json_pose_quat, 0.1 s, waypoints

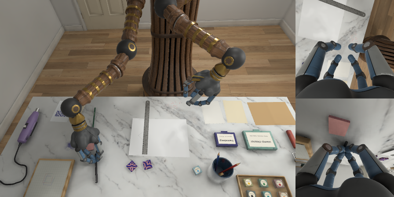R 994 -416 24, 46 20 -87, 22 92 33, 5, tips 0 -13 177, 12 1 176, 0 12 176, -11 0 175. L 725 49 146, -2 -42 -91, -48 -79 38, 40, tips 0 30 179, 30 0 179, 0 -30 179, -30 0 179. Camera 1258 -102 852, -60 -7 -80, -5 100 -6
{"right": {"position": [0.994, -0.416, 0.024], "rotation": [0.217, 0.146, 0.955, 0.138], "gripper": 0.005, "thumb": [0.000, -0.013, 0.177], "index": [0.012, 0.001, 0.176], "middle": [0.000, 0.012, 0.176], "ring": [-0.011, 0.000, 0.175]}, "left": {"position": [0.725, 0.049, 0.146], "rotation": [0.212, 0.945, -0.246, 0.043], "gripper": 0.040, "thumb": [0.000, 0.030, 0.179], "index": [0.030, 0.000, 0.179], "middle": [0.000, -0.030, 0.179], "ring": [-0.030, 0.000, 0.179]}}

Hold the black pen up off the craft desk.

{"right": {"position": [0.971, -0.398, 0.023], "rotation": [0.220, 0.146, 0.954, 0.139], "gripper": 0.000, "thumb": [0.000, -0.009, 0.174], "index": [0.005, 0.000, 0.173], "middle": [0.000, 0.006, 0.173], "ring": [-0.006, 0.000, 0.173]}, "left": {"rotation": [0.211, 0.945, -0.245, 0.043], "thumb": [0.000, 0.029, 0.179]}}
